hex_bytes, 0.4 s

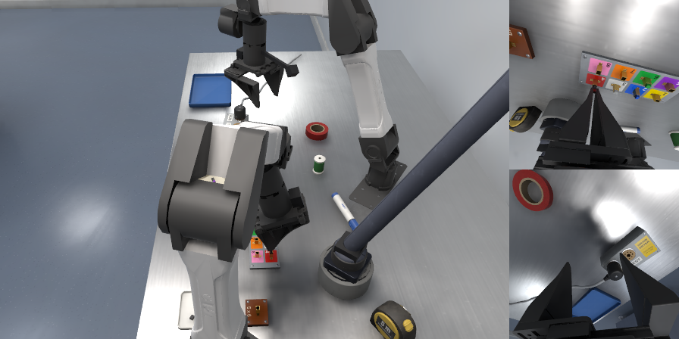R 33 572 947, -1 100 0, -64 0 -77, 75. L 29 648 520, 32 94 -6, -4 8 100, 5. Camera 687, 0 66 76, 100 0 0

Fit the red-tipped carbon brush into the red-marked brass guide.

80180180080080080000080E7EF86C7148E884DFFF
